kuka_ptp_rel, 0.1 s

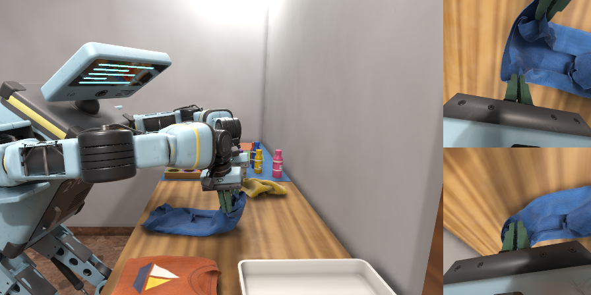R joints 135 22 -100 87 -82 72 -25, 590 -51 93, 15 19 -97, -99 3 -15, 4. L joints 132 25 -94 86 95 -76 -28, 602 75 100, 15 -18 -97, -99 -4 -15, 4. Torso joints 304. Base. Camera 672 -858 455, -12 97 -22, 99 13 2

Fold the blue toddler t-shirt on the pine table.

R: PTP_REL {A1 0.90, A2 0.71, A3 0.06, A4 2.39, A5 -0.58, A6 0.04, A7 1.97}
R: GRIP(6.5)
L: PTP_REL {A1 0.59, A2 1.06, A3 0.39, A4 2.58, A5 -0.37, A6 -0.08, A7 1.26}
L: GRIP(6.0)
